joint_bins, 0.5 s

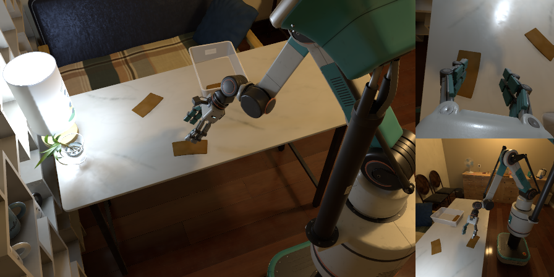R joints -28 45 158 30 65 126, 548 399 799, 17 60 -78, 96 -27 0, 83. Torso joints 52. Camera -417 652 1926, 61 -20 -77, -34 -94 -3

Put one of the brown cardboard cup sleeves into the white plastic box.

115 126 138 121 123 140 176 128
